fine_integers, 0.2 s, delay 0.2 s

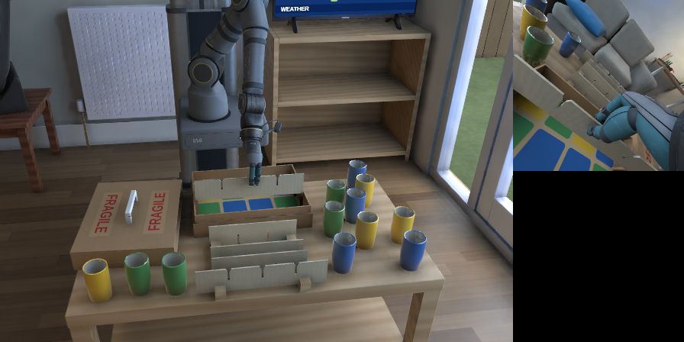R 415 111 566, 1 -1 -100, 99 -14 1, 0, tips 12 32 105, 17 42 105, 3 45 104. Base. Camera 1555 -46 1256, -86 12 -49, 14 99 0
41451,11081,56645,23603,20487,-11,0,1215,3159,10453,1731,4181,10528,304,4457,10399,0,0,0

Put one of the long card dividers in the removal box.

41439,10935,52621,23539,20700,83,24,1503,4530,9963,1701,3813,10308,330,4175,10253,14,-18,2
